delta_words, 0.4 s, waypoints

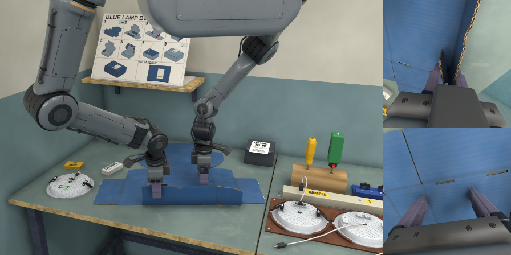R 49 672 1178, 0 100 0, 3 0 -100, 91. L -112 631 1035, 0 99 17, 3 17 -98, 30. Base. Camera 687, 0 36 93, 100 -1 0

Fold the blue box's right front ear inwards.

R right 8 up 58 near 11 tipaway 0 close 10 L right 4 down 1 near 1 tipnear 3 close 16 B500500500
